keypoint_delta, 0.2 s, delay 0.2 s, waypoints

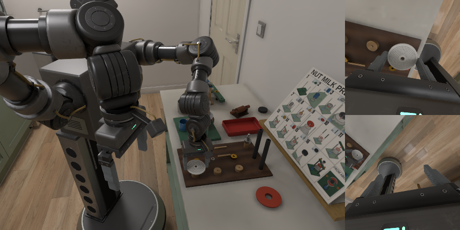R -100 370 358, 0 100 0, -37 0 -93, 110. L 82 698 660, 0 100 0, -99 0 -14, 77. Base. Camera 768, -1 56 83, 100 2 0

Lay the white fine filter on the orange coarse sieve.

R499500500 L499408500505501500496501499 B500500500
